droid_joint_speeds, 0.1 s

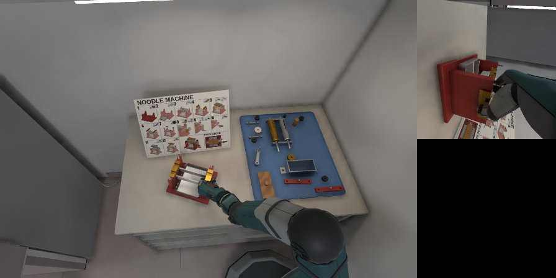R joints -4 25 135 -46 -62, 595 15 97, 65 -49 -58, 65 75 9, 9, tips 15 30 124, 16 63 126, 7 45 63. Torso joints 568. Base. Camera 297 226 1012, 43 -31 -85, -58 -82 0

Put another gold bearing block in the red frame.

[0.00, 0.00, 0.00, 0.00, 0.00, 0.87, 0.000, -0.024, 0.001, -0.001, 0.022, 0.001, 0.000, 0.000, 0.000, 0.000, 0.000, 0.000, 0.00]
